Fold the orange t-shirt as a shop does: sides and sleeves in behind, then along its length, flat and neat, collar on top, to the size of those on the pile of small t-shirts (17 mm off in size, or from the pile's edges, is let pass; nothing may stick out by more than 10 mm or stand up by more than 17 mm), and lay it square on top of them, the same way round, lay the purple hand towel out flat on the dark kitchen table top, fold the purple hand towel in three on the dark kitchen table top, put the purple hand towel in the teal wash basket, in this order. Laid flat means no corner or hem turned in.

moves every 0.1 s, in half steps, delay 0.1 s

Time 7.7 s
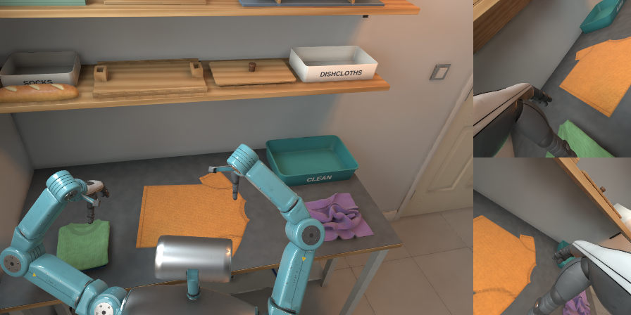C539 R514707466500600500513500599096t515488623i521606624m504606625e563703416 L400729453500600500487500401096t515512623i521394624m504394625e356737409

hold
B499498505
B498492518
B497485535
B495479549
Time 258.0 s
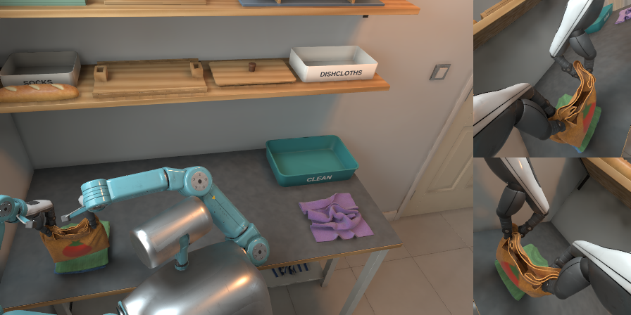C539 R401724433497600492449505586001t512532624i521547624m509551626e480690448 L372725425509599494483496402001t519468625i521450626m503452625e359724352

R489518500494500500500 L489516498495500498500
R489518500494500500500 L489518498494498500500
R489516500496500500500 L487516500494498500500
R489516500496500500500 L487514500496500500500
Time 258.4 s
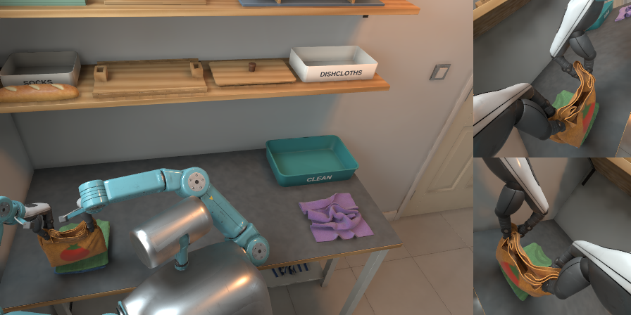C539 R398729432497599487449510585001t512532624i521547624m509551626e477693449 L370729425510599490484492402001t519468625i521450626m503452625e358725352

R491514499496500500500 L491512499496500500500
R496508500 L495508498
hold
hold
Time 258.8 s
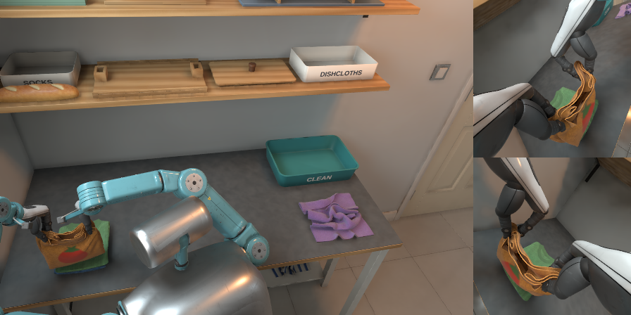C539 R397730432498599485449512585001t512532624i521547624m509551626e476694450 L368730424511599488484490402001t519468625i521450626m503452625e358726352

hold
hold
hold
hold
R501500502 L501500502
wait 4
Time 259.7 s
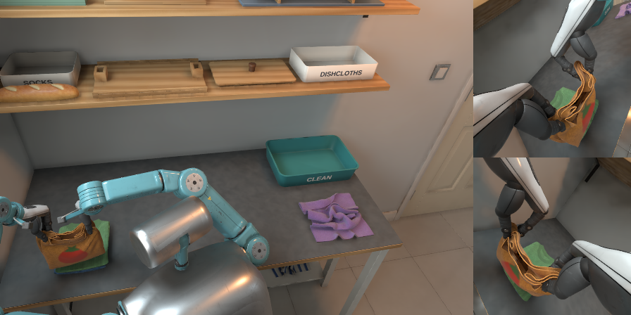C539 R397731432498599485449511585001t512532624i521547624m509551626e476694450 L368730425511599488484490402001t519468625i521450626m503452625e358726352

R502500499
R503500490497502499500 L500500496496504500500
R505502483492504496500 L503502490491506499500
R504504482490506497500 L503504490490506497500
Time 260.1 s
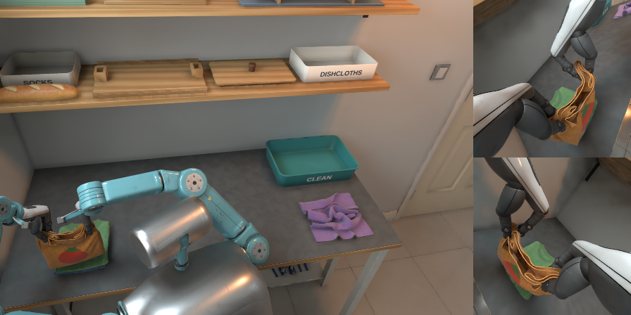C539 R398731430498599483450514586001t512532624i521547624m509551626e476694449 L369730424511598485482487402001t519468625i521450626m503452625e358726353

R503506484489508498500 L502506493489506498500
R502508489489508498500 L500506496489508498500
R504508492489506498500 L500508500489508498500
R501510497489506498500 L499510503487506499500
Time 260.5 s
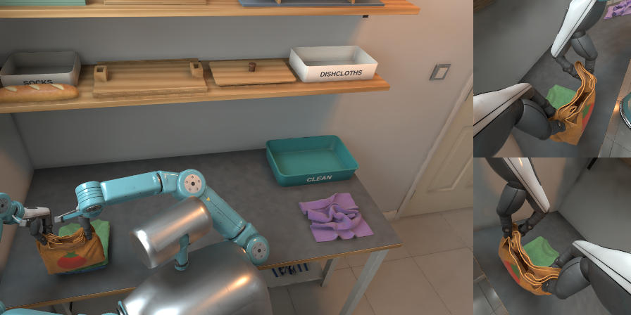C539 R398732428499597476455521587001t512532624i521546624m509551626e475695449 L369732422512597478477481405001t519468625i521450625m503452625e358725355

R501510502489504498500 L500510504487504499500
R499512513489502498500 L498512511490502497500
R496514523491498499500 L495514521493500498500
R493516532493496498500 L491516529491498499500
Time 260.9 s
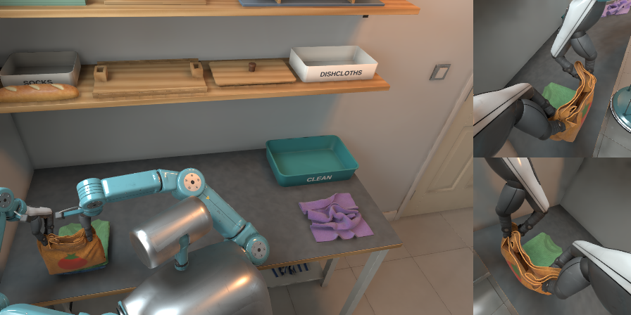C539 R398734429500595468457529586001t512532624i521546624m509550626e474697452 L369734424513594470475474407001t519468625i521450625m503452625e358725359

R492516537493496498500 L493518532491496499500
R490518538493498498500e502514523 L493518532492496501500
R492518535493498498500e501514521 L492516531494496500500
R493516532491496499500e501514521 L493516528493496498500
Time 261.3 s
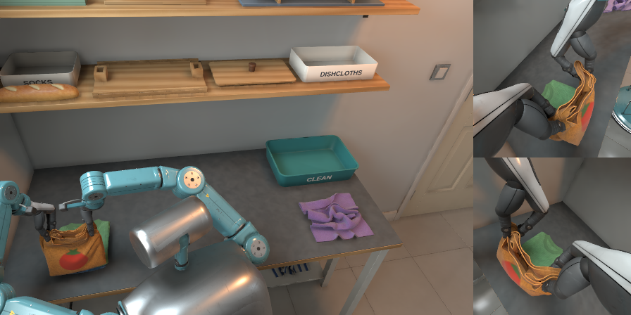C539 R396738436502593463456534583001t512532624i521546624m509550626e474700457 L367738430514592464477468408001t519468625i521450625m503452625e359724366

R495518532493496498500 L495518527493498498500
R494518530493496498500 L494518525494498500500
R494516525494496500500 L494518524494496500500
R494516525494498500500 L496518523493496498500
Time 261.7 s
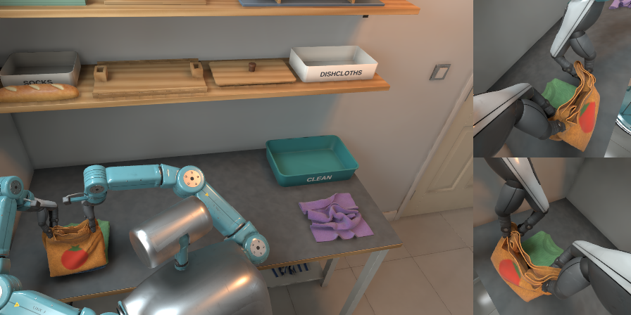C539 R395742443504591458454539580001t512532624i521546624m509550626e474704462 L366741436516590460479464409001t519468625i521450625m503453625e360725372

R494516525495498498500 L495516521
R494516524495496498500 L494514519496498500500
R495514521496496500500 L494514519494498500500e509496518
R495514521496498500500 L496514518494498500500
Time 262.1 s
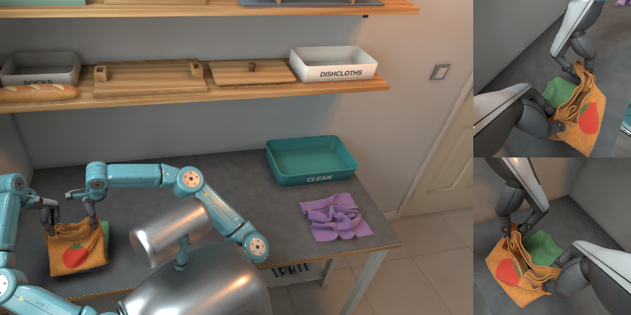C539 R393745448506588454452543576001t512532624i521546624m509550626e473708465 L365745441518588456481459411001t519468625i521450625m503453625e362725379

R496512518496498500500 L497512516496498500500
R497508510 L496508508497498499500
hold
L500500500
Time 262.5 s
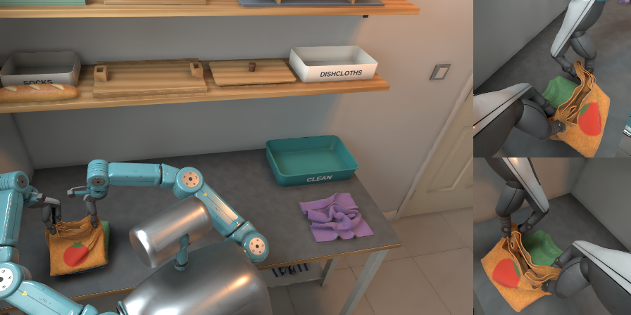C539 R393747450507587452451545575001t512532624i521546624m509550626e473710466 L364747443519587455482458411002t519468625i521450625m503453625e362725381

hold
hold
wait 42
R499508509497500499500 L498508507497500499500
R498514518 L497514516
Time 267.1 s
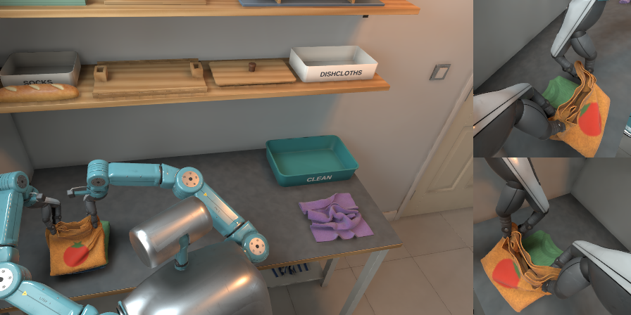C539 R393747451507587452451545575001t512532624i521546624m509550626e473711467 L364747443519587455482458411001t519468625i521450625m503453625e363725382

R496520523496500500500 L496520523496500500500
R496520523496500500500 L496520523496500500500
R496524523496500500500 L496524523496500500500
R496526523496500500500 L494526524496500500500
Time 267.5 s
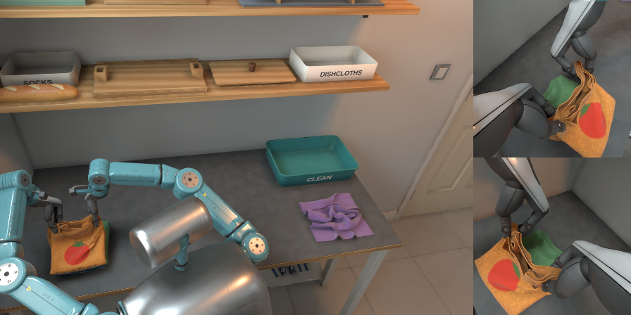C539 R392751455507586450452547574001t512532624i521546624m509550626e472713468 L363750447520586452481456412001t519468625i521450625m503453625e364726386

R494528524495500498500 L494528524496500500500
R494528525495500498500 L494528524496500500500
R496528523496500500500 L494528524496500500500
R496528523496500500500 L496528523494500500500
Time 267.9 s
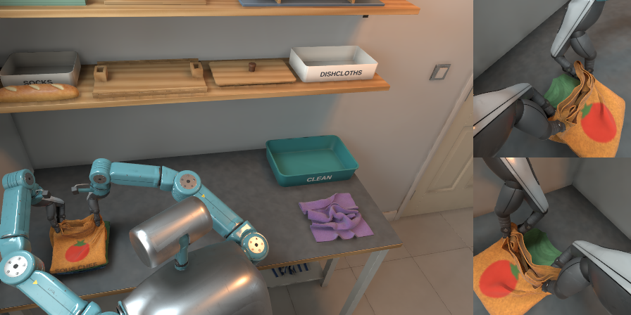C539 R391757460508584446453551572001t512532624i521546624m509550626e471719470 L362757452521584449481453414001t519468625i521450625m503453625e368728394

R495528521 L497530520496502500500
R496530518497500499500 L496530518496502500500
R495528517496500500500 L495528517
R497528516 L495526517497500499500
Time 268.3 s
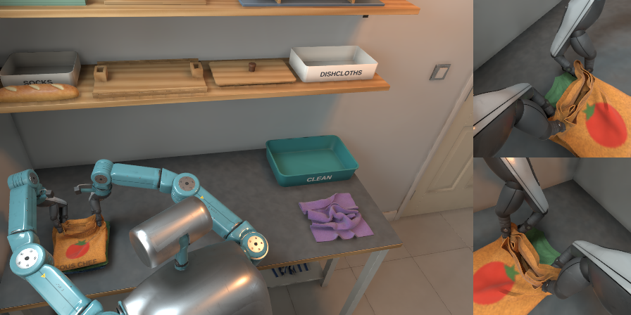C539 R390763464509582444453553570001t512532624i521546624m509550626e470723471 L361763457521582446480450416001t519468625i521450625m503453625e371730401

R496524512497500499500 L495526515497500499500
R498522511 L498522511
R498514507 L498512507498500501500
L499504503
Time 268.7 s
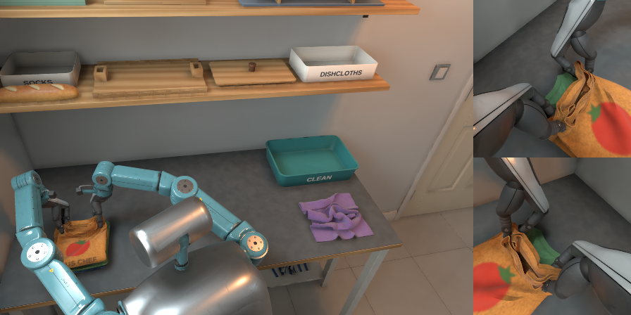C539 R389768467509581442453555569001t512532624i521546624m509550626e469726471 L360768459522581445480449417001t519468625i521450625m503453625e375732405

hold
hold
hold
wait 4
R501500502503500501500 L499500503502502499500
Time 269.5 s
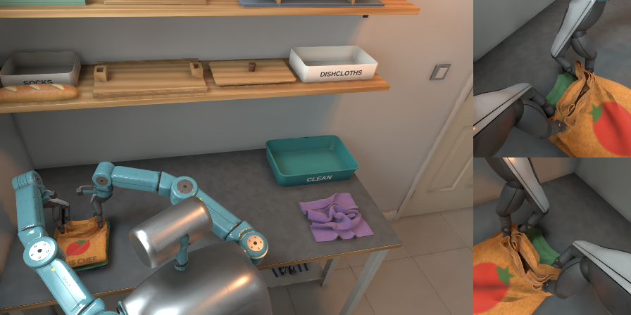C539 R389769467509581442453555570001t512532624i521546624m509550626e469726471 L360768460521581445480448417001t519468625i521450625m503453625e375732406

R500500504504502500500 L498500505504504500500
R500500504504504500500 L499502509505504502500
R499502503507506502500e503488503 L497502510507504502500
R500502504507506502500 L497502510506506500500
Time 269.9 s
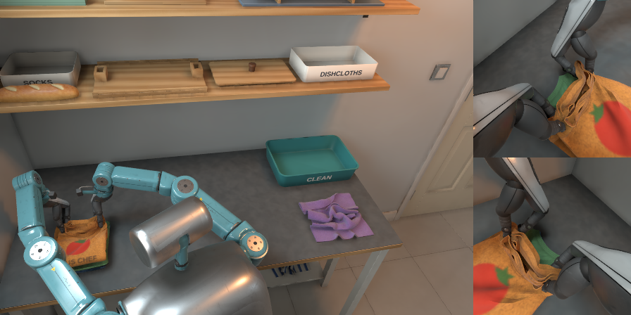C539 R389769468507583445455552572001t512532624i521546624m509550626e469726472 L360768461520582447479451416001t519468625i521450625m503453625e375732406

R500500504505504502500 L496500508504506500500i496525486
R499500503503502501500
hold
hold
